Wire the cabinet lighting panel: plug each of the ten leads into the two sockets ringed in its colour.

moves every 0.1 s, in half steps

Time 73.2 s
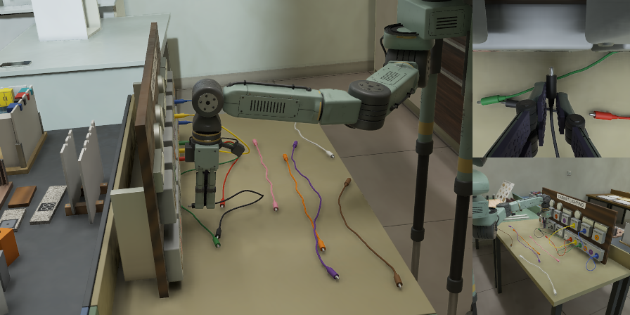C524 R468665561489599499490500599011e563619578

hold
R498500502
hold
hold
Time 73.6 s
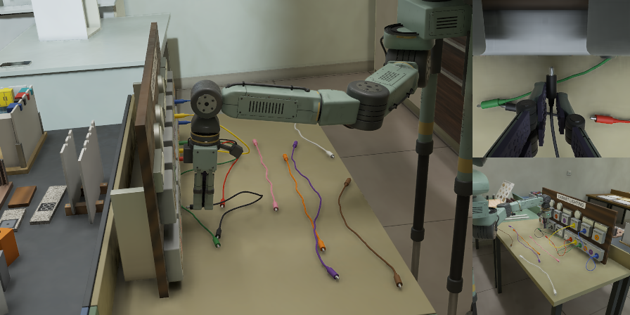C524 R468665561488599499490500599011e562619578

hold
R494500501500498500500
R488500501
R486500500
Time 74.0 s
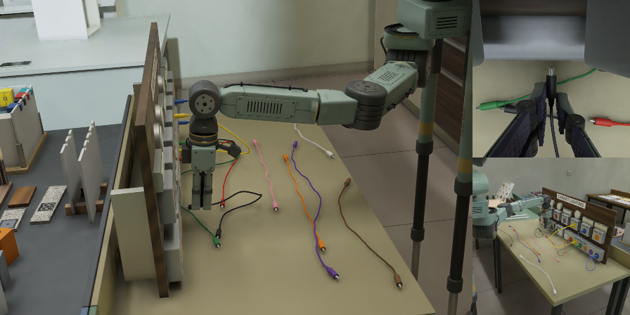C524 R466665561489599499489500599011e561619579

R490500499
R492498499
R492498499
R492500499
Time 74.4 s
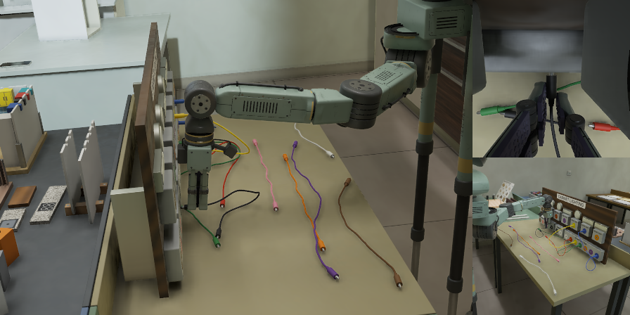C524 R464665561489599499489500599011e559619580

R490502499500500502500
R488500501500500504500
R488498501499500506500
R486498500499500508500
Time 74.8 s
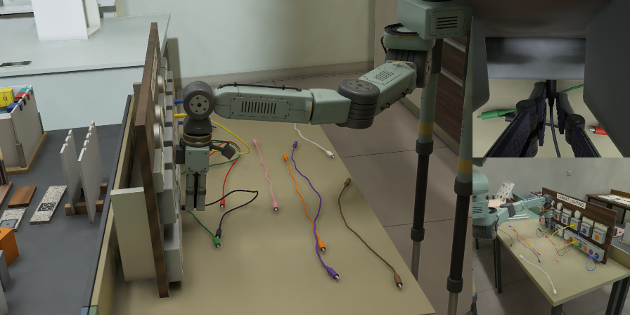C524 R463665561487599499489500599011e558619581

R486498500499500508500
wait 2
R492498501
R496500501500500502500
R498500502500500502500
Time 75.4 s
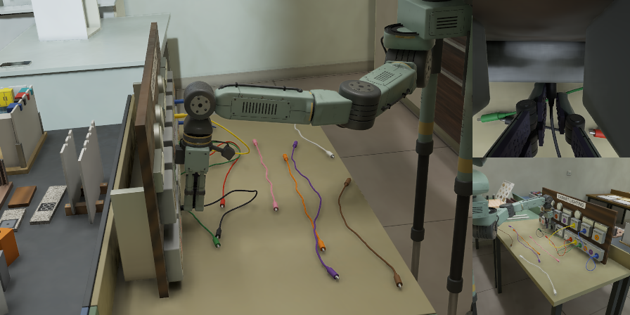C524 R462665561486599498489500599011e558619580

R500500502500500500500
hold
hold
R500500502500500500511
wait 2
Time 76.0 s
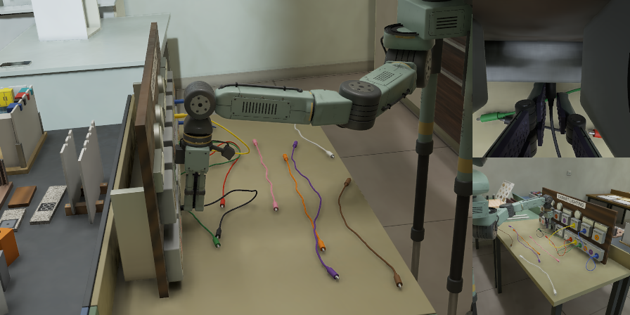C524 R462665561486599498488500599015e558619580

hold
R500502498
hold
R502492500
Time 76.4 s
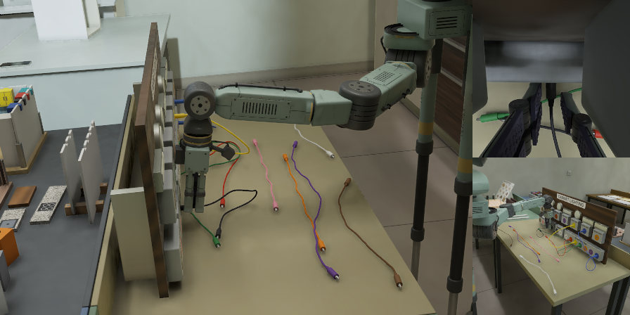C524 R462665561486599498489500599022e558619580

R506476501e504482497
R508464499500492500500e508472497
R508458499500474500500e506474499
R510460497502456500500
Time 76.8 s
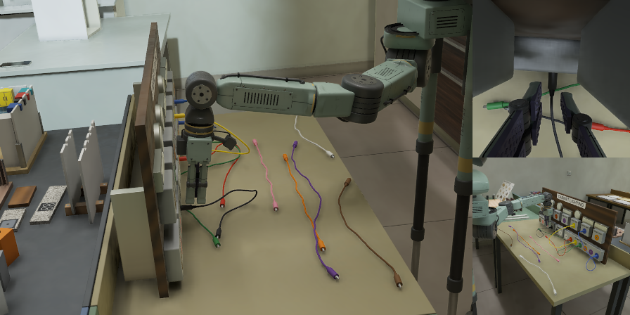C524 R464658561486599497479500598022e560615580

R513464494502446498500
R518470488500438498500
R524480483500436498500
R529492477500436500500e515488492
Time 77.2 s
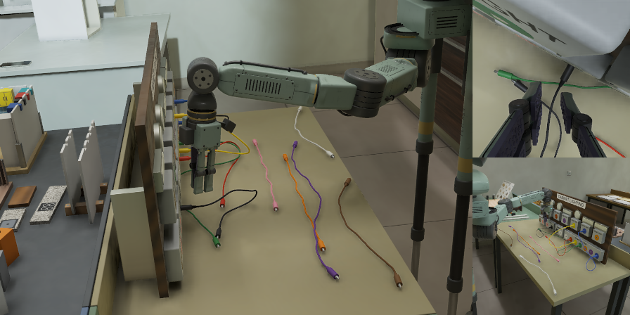C524 R468652558489599492439500579022e561612579

R531502478500436500500e519492490
R531512480502436498500e517500492
R524520483502438498500
R518528486502440498500
